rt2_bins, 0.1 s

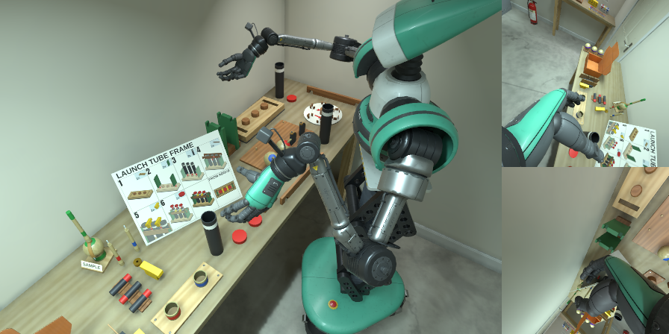R 583 -287 439, 76 65 3, 23 -22 -95, 34, tips 15 23 124, 24 72 125, 6 72 125, -10 40 66, -21 39 60. L 440 340 452, 72 -43 -54, -21 -88 42, 96, tips 15 12 123, 21 -106 124, 4 -106 125, -13 -107 122, -28 -104 102. Base. Camera 300 863 1057, 12 -71 -70, -99 -11 -6

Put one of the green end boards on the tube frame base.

0 129 129 123 138 133 118 162 128 128 128 128 128 128 128 128 128 128 128 128 128 128 128 128 128 128 128 128 128 0 128 128 128 128 128 128 128 128 128 128 128 128 128 128 128 128 128 128
